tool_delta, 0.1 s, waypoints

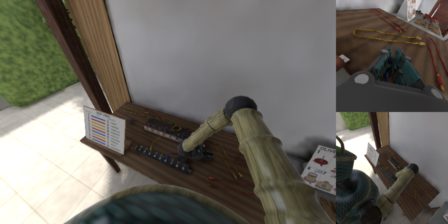R 325 834 422, 92 39 -3, -3 0 -100, 12. Base. Head 23 42. Camera 864, 0 66 75, 100 0 0

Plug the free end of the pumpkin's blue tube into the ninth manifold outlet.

R507500497500498501488 B500500500 E498500
